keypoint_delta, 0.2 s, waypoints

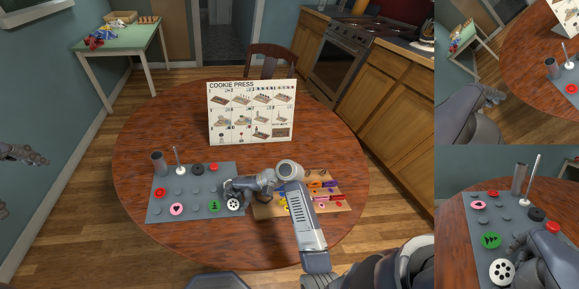R 62 611 280, -28 90 -35, -81 -3 58, 36, tips 15 12 124, 15 82 125, 6 44 74, -10 40 66, -21 39 59. L -391 309 179, 0 100 0, 8 0 -100, 96, tips 15 12 123, 21 -106 124, 4 -106 125, -13 -107 122, -28 -104 102. Base. Camera 1391, 0 73 68, 100 0 0

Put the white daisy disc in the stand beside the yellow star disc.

R499505500499502504506502498t500500500m500500500r500500499l501500500 L501500500499499500499500500 B500500500
